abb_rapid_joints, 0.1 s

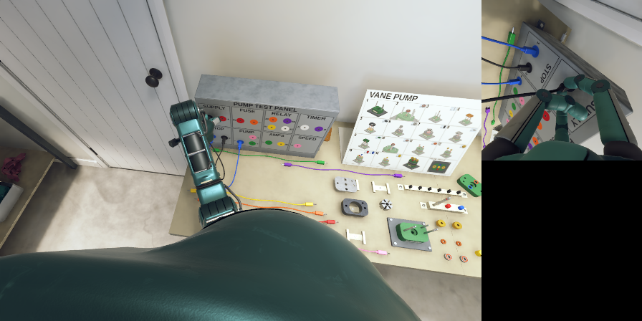R joints -39 25 93 -6 -108 26, 544 293 1045, 77 14 -62, 61 12 78, 21, tips 0 29 107, 11 7 148, -11 7 148. Torso joints 811. Base. Head 18 61. Camera 94 22 1688, 47 15 -87, 32 -95 0
MoveAbsJ [-39.1,25.3,92.8,-5.9,-108.1,26.4], vmax, fine, tool0;
g_MoveTo 20.6;
Set_thumb [0.0,29.5,106.7];
Set_index [11.3,6.5,148.2];
Set_middle [-11.4,6.6,148.3];
Set_torso [811.0];
Set_base [0.0,0.0,0.0];
Set_head [18.4,60.5];

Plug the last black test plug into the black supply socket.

MoveAbsJ [-39.1,25.2,93.0,-5.8,-108.2,26.4], vmax, fine, tool0;
g_MoveTo 21.2;
Set_thumb [0.0,29.4,106.8];
Set_index [20.3,11.5,146.2];
Set_middle [-20.4,11.6,146.3];
Set_base [0.1,0.0,0.0];
Set_head [18.3,60.5];
